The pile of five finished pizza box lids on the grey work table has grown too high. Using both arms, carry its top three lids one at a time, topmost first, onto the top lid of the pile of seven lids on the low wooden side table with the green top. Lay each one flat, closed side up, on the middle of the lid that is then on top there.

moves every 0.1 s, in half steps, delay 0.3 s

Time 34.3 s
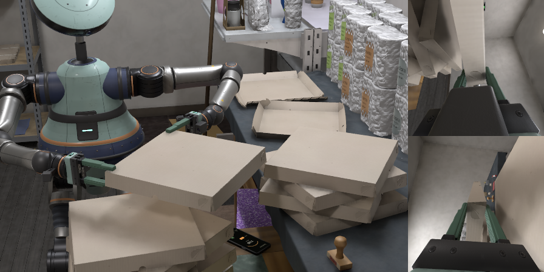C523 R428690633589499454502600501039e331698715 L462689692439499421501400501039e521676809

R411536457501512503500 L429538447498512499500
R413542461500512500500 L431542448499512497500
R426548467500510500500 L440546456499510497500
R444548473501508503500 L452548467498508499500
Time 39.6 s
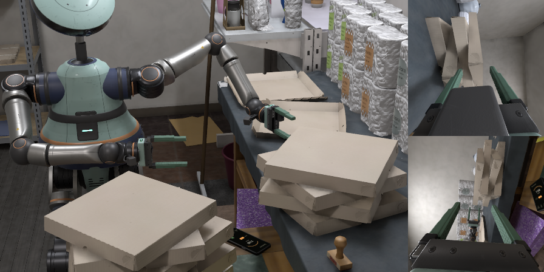C523 R481704710600500499500600500075e350706721 L570706754548500412500400500066e506653839

L505500492
L518500476
L528500461
L533500450
L529500452
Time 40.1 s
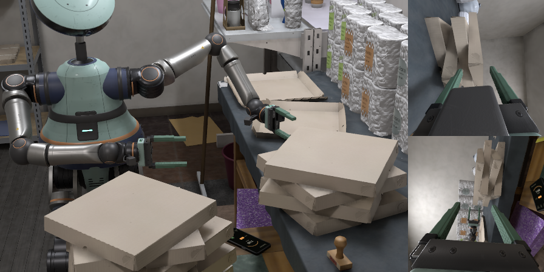C523 R480704710600500499500600500075e350705721 L571706751548500412500400500066e507655838

L521500464
R500500500 L511498479
hold
hold
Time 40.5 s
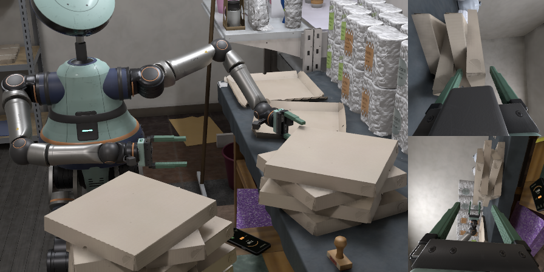C523 R480704710600500499500600500075e350705721 L577706742548500412500400500066e512659832

hold
L500500500500500500465
hold
hold
hold
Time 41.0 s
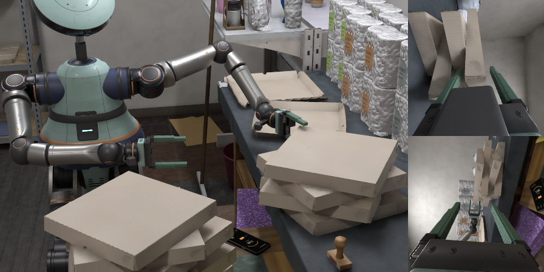C523 R480704710600500499500600500075e350706721 L578706741548500412500400500062e512659832

hold
hold
L492498505499502502500
L481496511500506504500
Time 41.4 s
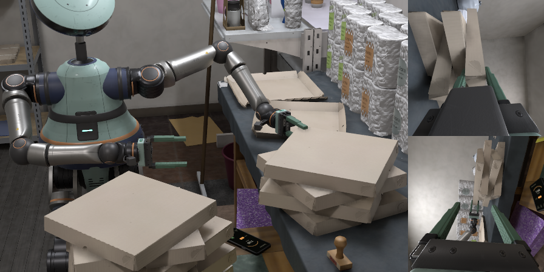C523 R480704710600500499500600500075e350706721 L578706740548500412500400500040e512659832

L465494520500510504500
L448498528501516503500
R514502500 L432500535499522502500
R540504500 L418502542499526502500
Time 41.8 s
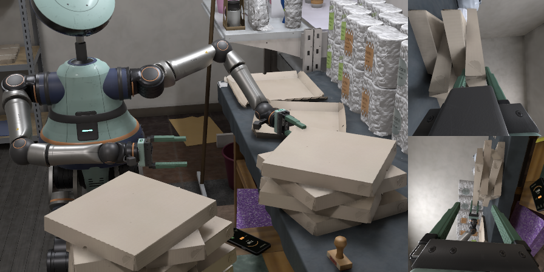C523 R480704710600500499500600500075e350706721 L574705743544500410502400501040e510657834

R558506502 L420502543502526501500
R563504502 L429502540502524501500e478478519
R552504500 L444500531501518503500
R539504499 L460500522501512503500
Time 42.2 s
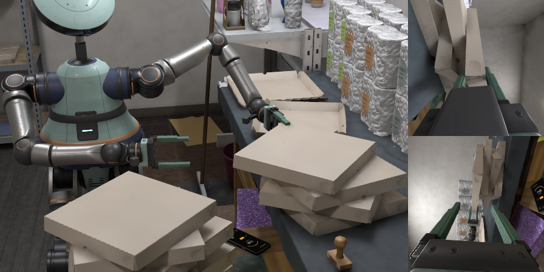C523 R486705710600500500500600500075e358708725 L560705751530500405502400501040e505651838

R523504498502500501500 L478502512502508501500
R510502499 L491502503
hold
hold
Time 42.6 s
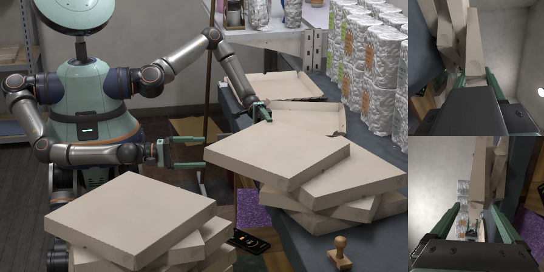C523 R496706710600500500500600500075e369709731 L548705756518500402502400500040e503648841

R500500500 L500500500
R503500499500500500461
R506496494
R507496493
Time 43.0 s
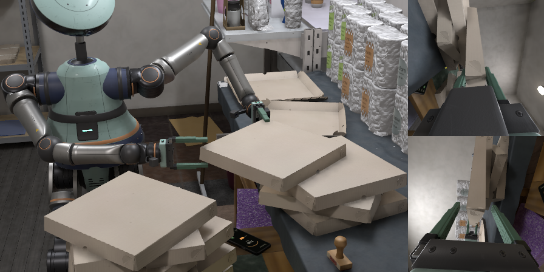C523 R497706710600500500500600501075e369709731 L548705757518500402502400500040e503648841

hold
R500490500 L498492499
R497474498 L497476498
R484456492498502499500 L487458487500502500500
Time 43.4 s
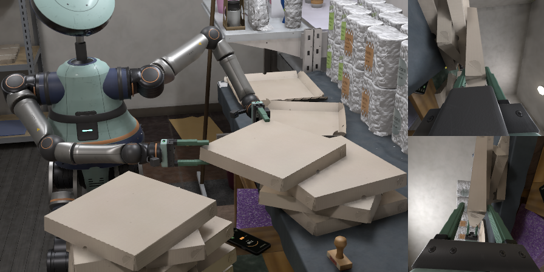C523 R498705709600500500500600501045e371708732 L548705757518500402502400500040e502648841

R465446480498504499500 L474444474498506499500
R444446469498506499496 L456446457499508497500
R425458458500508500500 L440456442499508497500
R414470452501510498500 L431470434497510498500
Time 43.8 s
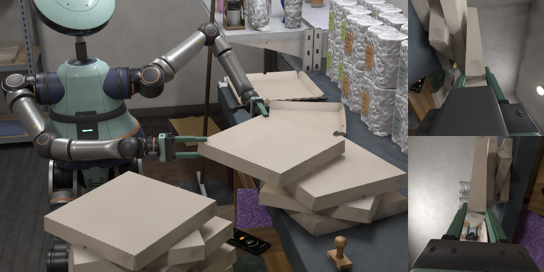C523 R495697707600500498500600500040e366701725 L545697754516500401503400500040e499643842

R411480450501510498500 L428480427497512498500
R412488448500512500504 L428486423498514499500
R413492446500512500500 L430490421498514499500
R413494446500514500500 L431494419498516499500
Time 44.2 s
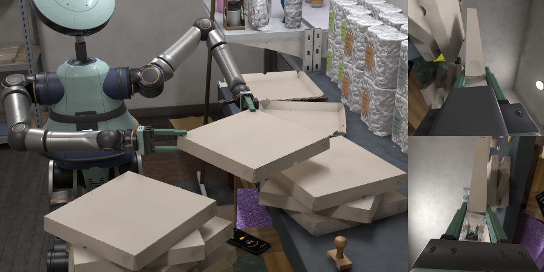C523 R477690697600500490500600501042e347690715 L531690740509500400501400500040e497640842

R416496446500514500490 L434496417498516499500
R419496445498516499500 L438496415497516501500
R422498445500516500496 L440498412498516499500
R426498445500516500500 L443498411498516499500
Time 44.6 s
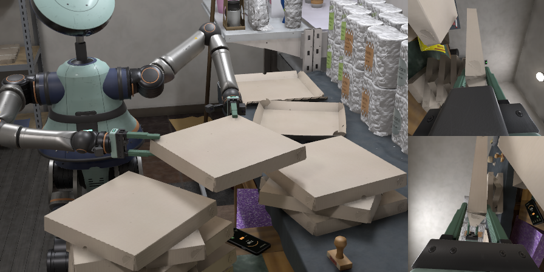C523 R458689685598500480500600501040e330684713 L516688722498499400501400501040e504646837

R427500443500516500500 L443498411498518499500
R427502443500516500500 L442500413500518500500
R427504443500516500500 L441504414500516500500
R426506445499514502500 L439508418497512501500
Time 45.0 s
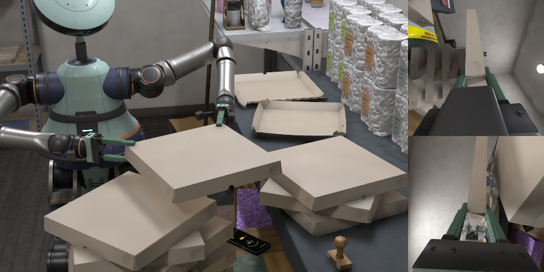C523 R441688673595499469501600501039e316683714 L503688702485499401501400501040e514658826

R423510446499512502500 L433512419497510501500
R422514447500510500500 L430514428498510499500
R424518451500508500500 L428516439
R426520452 L427518448500504500500
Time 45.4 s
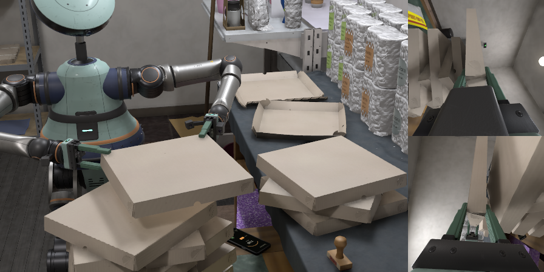C523 R424689661591500459501600500040e306688718 L489689684476499403501400501040e521673809

R430522457 L429520454
R437524464500502500500 L437520464498502499500
R457526475 L455522473
R476528485 L475524484e494514472
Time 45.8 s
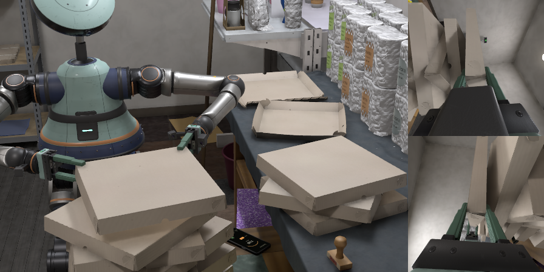C523 R408693651590499457501600500040e301702724 L474693672472500404501400500039e520685794

R492524495502502501500 L490522493
R498516499 L497514498
L500506500
hold
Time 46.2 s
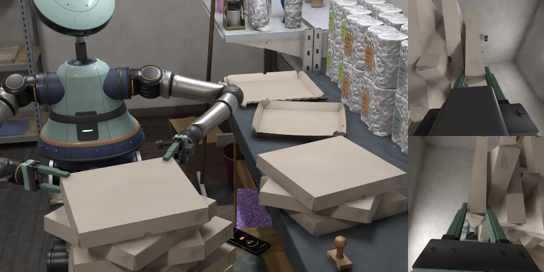C523 R401699648590499456501600500040e301708727 L467698668472500404500400500039e519688787

hold
R503500499500500500536 L500498500499500502527
hold
hold
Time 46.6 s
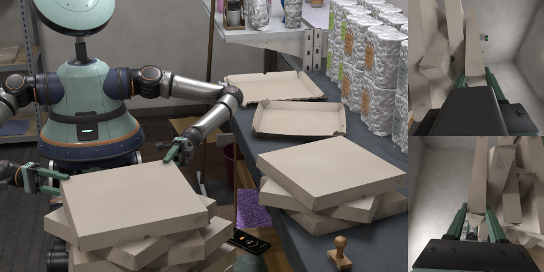C523 R401700648590499455501600500039e301709727 L467699668472500404501400500039e519689787

R498500499
hold
hold
L499500502
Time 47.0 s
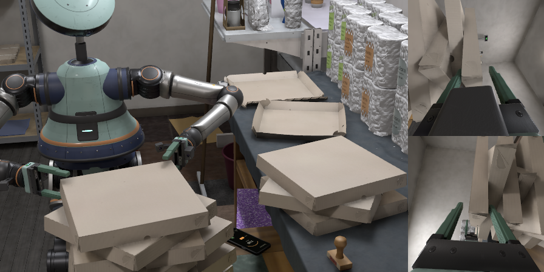C523 R402700647590499456501600500071e301709727 L467699668472499404501400501066e519689787

R491500506 L503500514
R478500512 L511502531
R469502525502498501500 L522504550500498500500
R467506540502496501500 L535508568500496500500
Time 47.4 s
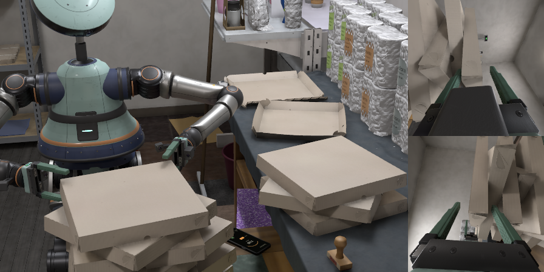C523 R401700648590499455501600500075e301709728 L467699669472499404501400501066e519689788

R490510556500492500500 L553514577502492501500
R525514564500486500500 L567522577502488501500
R551516564502484501500 L578526574502486501500
R562516562502484501500 L582524572503484502500
